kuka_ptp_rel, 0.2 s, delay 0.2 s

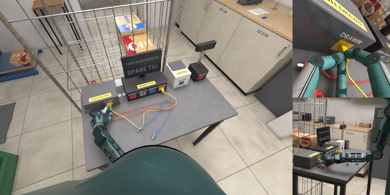R joints -56 5 82 147 21 -52, 474 341 45, 96 2 -29, 8 -98 20, 1, tips 0 -2 150, 13 7 152, -9 5 153. Torso joints 680. Base. Head 11 54. Camera 97 13 765, 57 11 -81, 19 -98 0

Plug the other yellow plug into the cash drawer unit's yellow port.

PTP_REL {A1 -0.02, A2 -0.12, A3 0.45, A4 0.39, A5 0.26, A6 -0.42}
GRIP(14.3)
SET_thumb({thumb_x 0.0, thumb_y 1.1, thumb_z -0.2})
SET_index({index_x -1.0, index_y -0.5, index_z -1.0})
SET_middle({middle_x 1.6, middle_y -1.0, middle_z -2.0})
